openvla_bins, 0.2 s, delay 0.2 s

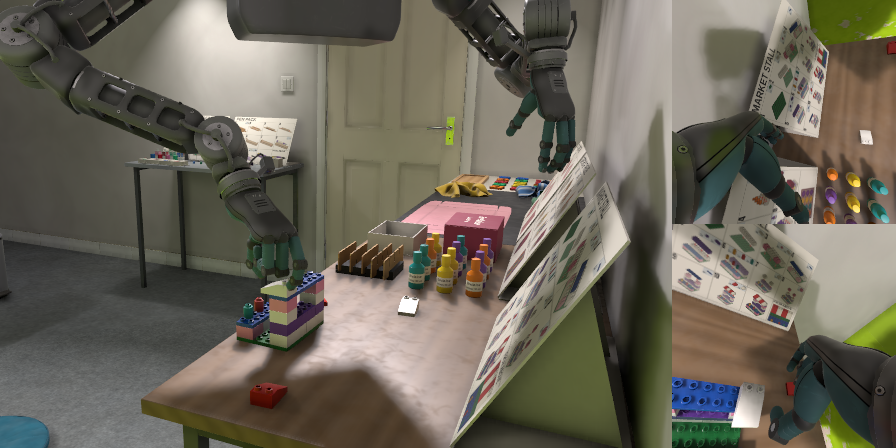R -89 87 818, 0 97 24, 68 18 -71, 37, tips 15 11 113, 15 83 114, 6 43 73, -10 41 65. L 346 -138 993, -17 77 62, -30 -64 71, 96, tips 15 12 123, 21 -106 124, 4 -106 125, -13 -107 122. Base. Camera 390, 2 -97 -22

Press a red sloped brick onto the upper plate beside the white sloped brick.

128 133 109 122 174 138 98 128 128 128 128 128 128 128 128 128 128 128 128 128 128 128 128 128 128 255 128 128 128 128 128 128 128 128 128 128 128 128 128 128 128
